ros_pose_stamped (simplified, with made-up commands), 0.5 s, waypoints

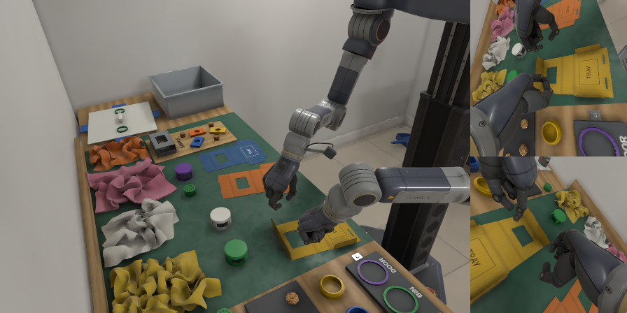R 531 26 873, -5 -1 -100, 94 33 -5, 13, tips 18 28 106, 17 67 108, 6 44 74, -10 40 66, -21 39 60. L 528 202 881, -9 20 -98, -41 88 22, 0, tips 33 -78 95, 27 -104 124, 5 -40 64, -10 -37 59, -22 -38 54. Base. Camera 911 634 1523, -31 -77 -56, -91 41 -6
right_pose: {position: {x: 0.5315, y: 0.0255, z: 0.8728}, orientation: {x: -0.577, y: -0.816, z: 0.017, w: 0.018}}
right_gripper: {position: 0.0130}
right_thumb: {thumb_x: 0.0176, thumb_y: 0.0275, thumb_z: 0.1065}
right_index: {index_x: 0.0172, index_y: 0.0673, index_z: 0.1080}
right_middle: {middle_x: 0.0060, middle_y: 0.0436, middle_z: 0.0744}
right_ring: {ring_x: -0.0096, ring_y: 0.0399, ring_z: 0.0662}
right_little: {little_x: -0.0211, little_y: 0.0390, little_z: 0.0598}
left_pose: {position: {x: 0.5283, y: 0.2023, z: 0.8812}, orientation: {x: 0.216, y: -0.970, z: -0.109, w: 0.024}}
left_gripper: {position: 0.0000}
left_thumb: {thumb_x: 0.0329, thumb_y: -0.0781, thumb_z: 0.0945}
left_index: {index_x: 0.0269, index_y: -0.1035, index_z: 0.1237}
left_middle: {middle_x: 0.0054, middle_y: -0.0401, middle_z: 0.0639}
left_ring: {ring_x: -0.0099, ring_y: -0.0375, ring_z: 0.0589}
left_little: {little_x: -0.0221, little_y: -0.0376, little_z: 0.0540}
base: {forward: 0.0000, left: 0.0000, turn_left: 0.000}

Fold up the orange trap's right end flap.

right_pose: {position: {x: 0.4915, y: -0.0890, z: 0.8706}, orientation: {x: -0.385, y: -0.923, z: -0.005, w: 0.009}}
right_gripper: {position: 0.0127}
right_index: {index_x: 0.0167, index_y: 0.0672, index_z: 0.1081}
right_middle: {middle_x: 0.0059, middle_y: 0.0436, middle_z: 0.0745}
right_ring: {ring_x: -0.0097, ring_y: 0.0398, ring_z: 0.0661}
right_little: {little_x: -0.0209, little_y: 0.0390, little_z: 0.0602}
left_pose: {position: {x: 0.4785, y: 0.0944, z: 0.8986}, orientation: {x: 0.325, y: -0.939, z: -0.107, w: 0.036}}
left_index: {index_x: 0.0286, index_y: -0.1092, index_z: 0.1214}
left_middle: {middle_x: 0.0055, middle_y: -0.0407, middle_z: 0.0642}
left_ring: {ring_x: -0.0099, ring_y: -0.0375, ring_z: 0.0588}
left_little: {little_x: -0.0220, little_y: -0.0376, little_z: 0.0540}
base: {forward: -0.0002, left: 0.0000, turn_left: 0.000}
